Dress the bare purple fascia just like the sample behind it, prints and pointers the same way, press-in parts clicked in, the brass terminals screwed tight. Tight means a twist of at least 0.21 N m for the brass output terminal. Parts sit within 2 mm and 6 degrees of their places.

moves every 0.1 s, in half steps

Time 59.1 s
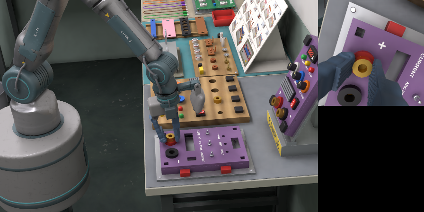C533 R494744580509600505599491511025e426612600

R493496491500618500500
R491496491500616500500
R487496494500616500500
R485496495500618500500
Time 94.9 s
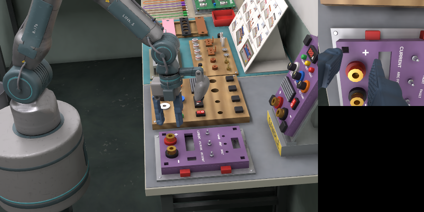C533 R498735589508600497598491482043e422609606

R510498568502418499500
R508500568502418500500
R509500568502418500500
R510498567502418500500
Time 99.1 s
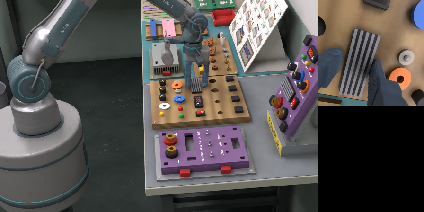C533 R511749665490599499401490497043e446628640

R500500500
R500500500500500500482
hold
hold
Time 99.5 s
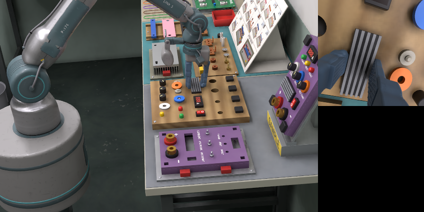C533 R511750665490600499401490497035e446628640

hold
hold
hold
R498486500
R498474494
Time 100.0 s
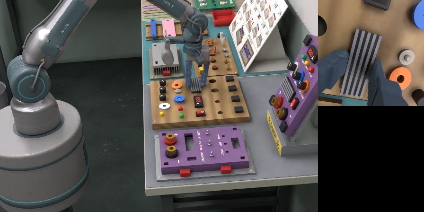C533 R511748666490599499401490497034e446628640

R495462474
R491460448
R488466418
R487474396
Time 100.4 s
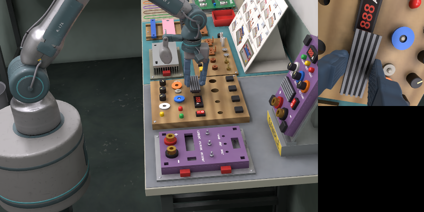C533 R510742656490600500401490497034e442622634

R485482386
R485484384
R485488384
R485490384
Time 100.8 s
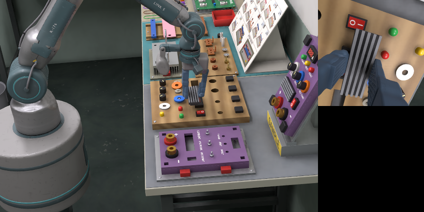C533 R507739629490600500401490497034e438618623

R485492384
R485492384
R485496384500500502500
R485498384
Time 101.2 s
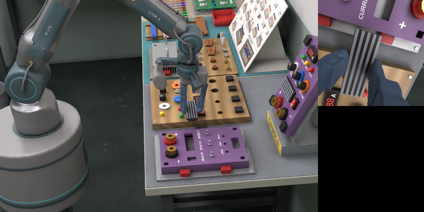C533 R504738605490599501401490497034e435616612

R485502386
R485504390
R486508404
R490512422
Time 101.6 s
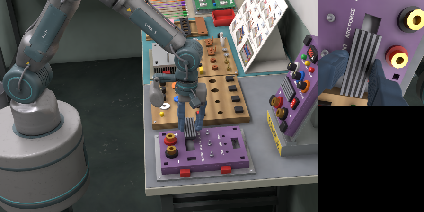C533 R501740583490599501401490497034e435617603

R493516452
R497518476
R496510494
hold
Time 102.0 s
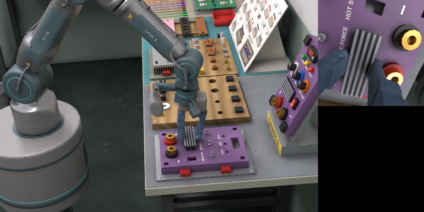C533 R501743578489599501401489497034e437619599

hold
hold
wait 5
R500500502
R500506502498500498500
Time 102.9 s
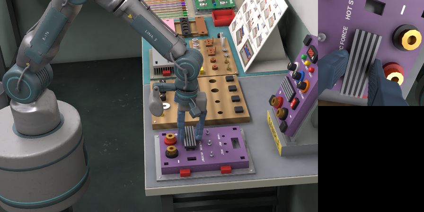C533 R501743578490599500401490497034e437619599

R500510502
R498510502
R498504500
hold
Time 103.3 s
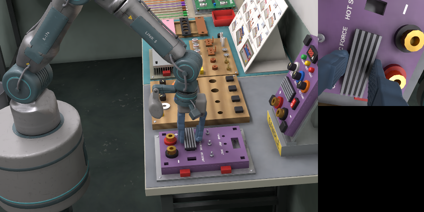C533 R501745578490600500400490497034e438619599

R498502502
R498498502
R498496502500500500500
R498500502
